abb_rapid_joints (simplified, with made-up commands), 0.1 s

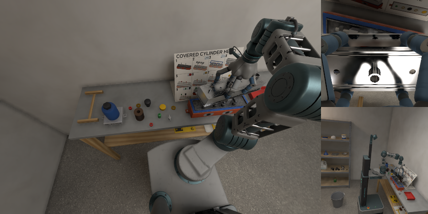R joints 67 -41 -13 116 1 77 99, 361 -268 222, 0 0 -100, -58 -81 0, 119, tips 0 -69 157, 69 0 158, 0 69 158, -68 0 158. Torso joints 589. Base. Head -10 58. Camera 8 151 696, 52 -9 -85, -17 -99 0
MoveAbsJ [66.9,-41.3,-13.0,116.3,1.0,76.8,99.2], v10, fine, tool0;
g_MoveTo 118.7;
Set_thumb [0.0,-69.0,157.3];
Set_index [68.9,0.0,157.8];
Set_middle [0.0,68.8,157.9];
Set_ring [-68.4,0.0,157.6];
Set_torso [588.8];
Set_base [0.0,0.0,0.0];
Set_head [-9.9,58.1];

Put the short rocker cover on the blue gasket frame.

MoveAbsJ [65.3,-38.9,-13.7,121.1,0.3,72.2,110.6], v200, fine, tool0;
g_MoveTo 104.0;
Set_thumb [0.0,-40.7,154.7];
Set_index [27.5,0.0,151.8];
Set_middle [-2.0,25.8,151.9];
Set_ring [-25.6,0.0,150.7];
Set_base [0.1,0.0,0.0];
